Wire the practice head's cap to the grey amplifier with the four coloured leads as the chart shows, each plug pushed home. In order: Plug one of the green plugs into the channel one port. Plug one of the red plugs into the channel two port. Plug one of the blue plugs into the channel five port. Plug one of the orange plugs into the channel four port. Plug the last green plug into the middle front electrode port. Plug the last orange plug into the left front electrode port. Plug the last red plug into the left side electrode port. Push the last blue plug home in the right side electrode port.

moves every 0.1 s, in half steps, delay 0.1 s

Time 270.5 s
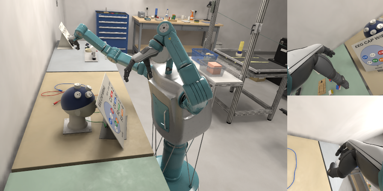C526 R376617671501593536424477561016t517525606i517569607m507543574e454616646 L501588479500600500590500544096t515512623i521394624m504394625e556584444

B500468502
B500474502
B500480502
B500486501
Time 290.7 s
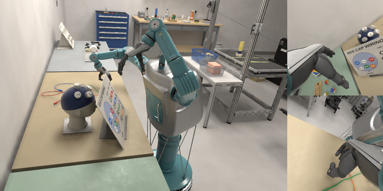C526 R436685673488599506598513483017t517525607i517569608m506544574e482624692 L495588493500600500590500544096t515512623i521394624m504394625e550584457

R531516522507470510500
R524514516506476508500
R518510512505482507500
R509504507502490504500
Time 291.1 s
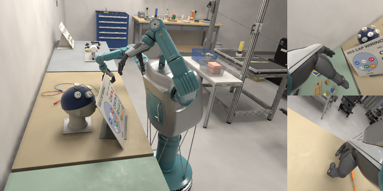C526 R441688676480598507598520503017t517525607i517569608m506544574e488620694 L495588493500600500590500544096t515512623i521394624m504394625e550584457

R503500501
hold
hold
hold
R500494500 L503494501
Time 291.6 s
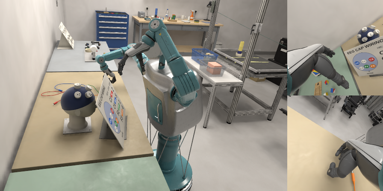C526 R442688677480598507598520504017t517525607i517569608m506544574e489619695 L495588493500600500590500544096t515512623i521394624m504394625e550584457

R500484500e500478500 L503482501e503486503
R501472502e501464502 L503470503e504474505
R503464501501500502500e501460502 L503462503e507464506
R500456500e503460503 L503456501498500501500e506462508
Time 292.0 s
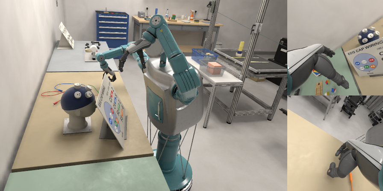C526 R442682677479598507598521504017t517525607i517569608m506544574e489613695 L495582493500600500590500544096t515512623i521394624m504394625e551579458

R500448500e503460503 L500448500e501460513
R500454500e503466503 L500456500e501464508
R500458500e502466504 L500458500e505464507
R500460500e501466502 L500458500e505462507
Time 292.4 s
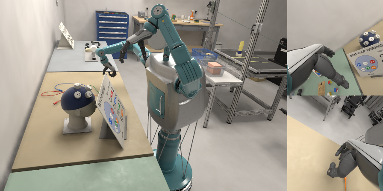C526 R442673677479597507598521504017t517525607i517569608m506544574e490607695 L496573493500600500590501544096t515512623i521394624m504394625e552573460

R500458500e502466504 L500458500e505462507
R500458500e501466502 L500458500e505462507
R500460500e501466502 L500460500e505464507
R500462500e501470502 L500464500e504466505
